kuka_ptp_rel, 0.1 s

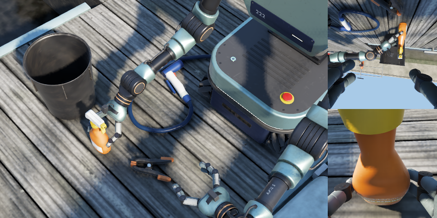R joints 10 9 72 17 -31 81, 643 -301 76, 78 3 -63, 3 -100 -1, 73, tips 0 -47 145, 12 43 147, -12 43 147. L joints 48 7 41 -109 104 -4, 600 94 283, -17 -91 -38, 99 -16 -6, 83, tips 0 51 146, 12 -50 147, -12 -50 147. Torso joints 55. Camera 980 348 1388, -38 -37 -85, -71 71 1

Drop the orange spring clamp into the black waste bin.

R: GRIP(58.0)
L: GRIP(83.9)
